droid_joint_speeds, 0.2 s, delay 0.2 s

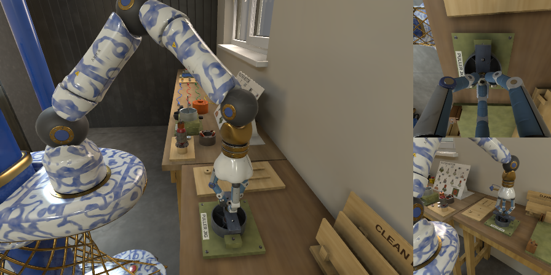R joints -24 36 -51 108 35 54 -16, 481 -113 91, -2 0 -100, 89 -46 -2, 14, tips 0 -14 146, 13 7 146, -14 9 147. Torso joints 535. Base. Camera 400 -502 479, 5 89 -46, 100 -5 0

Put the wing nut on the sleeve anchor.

[-0.16, 0.26, -0.37, -0.02, 0.41, 0.23, 1.78, 1.00, 0.000, 0.000, 0.000, 0.000, 0.000, 0.000, 0.000, 0.000, 0.000, 0.000, 0.000, 0.000, 0.00]
